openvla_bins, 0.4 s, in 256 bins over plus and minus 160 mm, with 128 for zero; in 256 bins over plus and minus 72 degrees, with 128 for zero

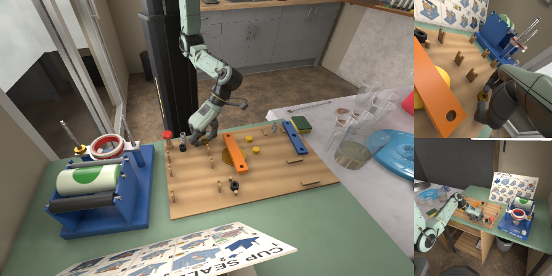R -12 18 766, -1 73 68, -82 38 -43, 11, tips 22 35 128, 24 76 130, 8 53 77, -14 50 69. Camera 1328, -1 -72 -69

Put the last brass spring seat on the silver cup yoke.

124 119 117 128 127 127 0 128 128 128 128 128 128 128 129 127 128 128 128
